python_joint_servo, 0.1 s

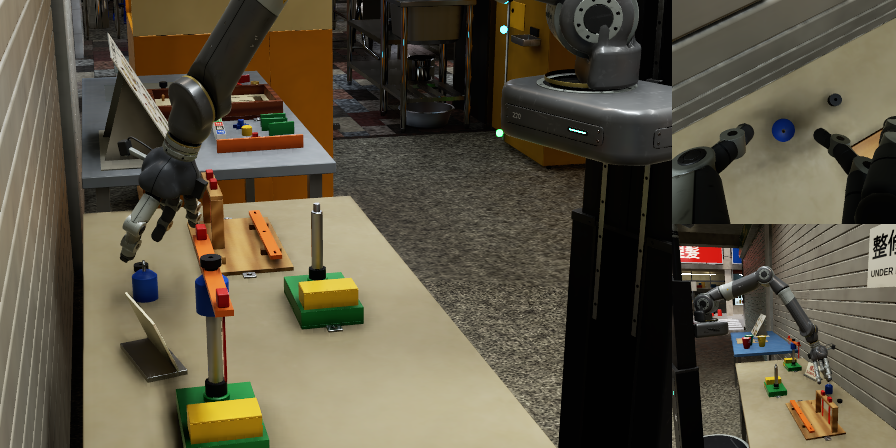R joints 36 61 -12 86 28 12 70, 563 -519 109, 26 -33 -91, -79 -61 0, 82, tips 0 -53 176, 30 125 157, 0 51 178, -30 125 157. Torso joints 883. Base. Camera 1268 1161 714, -52 -80 -31, -84 55 -1
arm.servo_j([0.636, 1.068, -0.206, 1.497, 0.485, 0.214, 1.221])
arm.gripper.move(0.082)
arm.move_thumb(0.000, -0.053, 0.176)
arm.move_index(0.030, 0.125, 0.157)
arm.move_middle(0.000, 0.051, 0.178)
arm.move_ring(-0.030, 0.125, 0.157)
torso.move(0.883)
base.move(0.000, 0.000, 0.000)

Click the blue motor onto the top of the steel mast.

arm.servo_j([0.652, 1.087, -0.184, 1.490, 0.493, 0.180, 1.215])
arm.move_thumb(0.000, -0.054, 0.176)
arm.move_ring(-0.030, 0.124, 0.158)
base.move(0.000, 0.000, -0.001)
